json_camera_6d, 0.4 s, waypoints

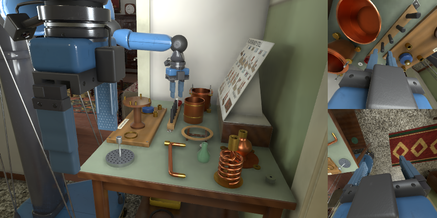R -94 37 275, -2 94 35, -19 34 -92, 94. L 57 -66 990, -2 94 35, -94 10 -32, 27. Base. Camera 1176, 2 -94 -35
{"right": {"position": [-0.094, 0.037, 0.275], "rotation": [0.982, 0.086, -0.167, -0.186, 0.344, -0.920], "gripper": 0.094}, "left": {"position": [0.057, -0.066, 0.990], "rotation": [0.331, 0.341, -0.880, -0.943, 0.097, -0.317], "gripper": 0.027}, "base": [0.000, 0.000, 0.000]}

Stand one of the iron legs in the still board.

{"right": {"position": [-0.094, 0.037, 0.275], "rotation": [0.982, 0.086, -0.167, -0.186, 0.343, -0.921], "gripper": 0.094}, "left": {"position": [0.057, -0.029, 1.003], "rotation": [0.324, 0.341, -0.882, -0.946, 0.095, -0.311], "gripper": 0.027}, "base": [0.000, 0.000, 0.000]}
